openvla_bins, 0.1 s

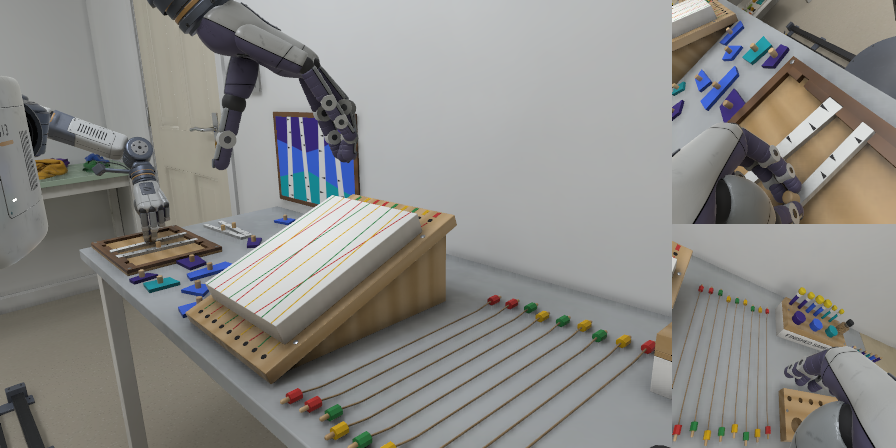R -52 -70 511, 5 96 27, 97 -11 22, 96, tips 15 -12 123, 21 106 124, 4 106 125, -13 107 122, -28 104 102. L -484 30 1358, 1 95 32, -49 -27 83, 5, tips 15 -36 124, 23 -56 125, 6 -56 126, -10 -41 64, -21 -39 58. Base. Camera 397, -5 -96 -27

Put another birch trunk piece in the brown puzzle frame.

128 128 128 128 128 128 255 128 128 128 128 128 128 128 128 128 128 128 128 128 128 128 127 129 128 127 128 125 4 128 128 128 128 128 128 128 128 128 128 128 128 128 128 128 128 128 128
